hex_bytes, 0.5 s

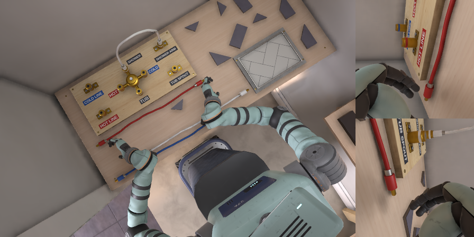R 154 1084 233, 48 79 38, -55 -7 83, 48, tips 13 9 104, 18 70 105, 3 70 105. L -257 1084 -36, -54 79 -29, 55 7 -83, 48, tips 13 -9 105, 18 -70 106, 3 -70 105. Base. Camera 1147, 0 100 9, 100 0 0

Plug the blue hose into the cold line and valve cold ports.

80C8017F38008008006598008008008008008008008008007F77FF81080080080065E8008008008008008008008008002EFAC07C1
